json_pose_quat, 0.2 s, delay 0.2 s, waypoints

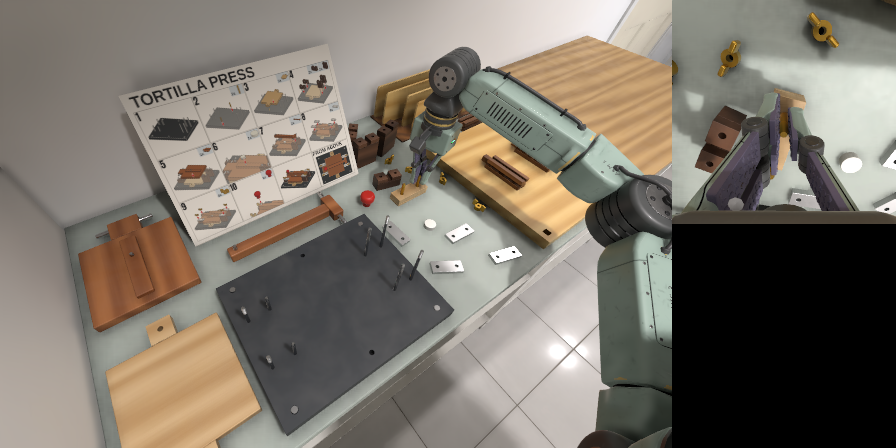R 759 -280 928, 0 1 -100, -99 -17 0, 7. Base. Camera 451 248 1444, 48 -41 -78, -63 -78 3
{"arm": {"position": [0.759, -0.280, 0.928], "rotation": [0.003, -0.764, 0.645, 0.001], "gripper": 0.007}, "base": [0.000, 0.000, 0.000]}

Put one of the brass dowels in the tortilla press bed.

{"arm": {"position": [0.759, -0.280, 0.932], "rotation": [-0.002, -0.764, 0.645, 0.001], "gripper": 0.000}}
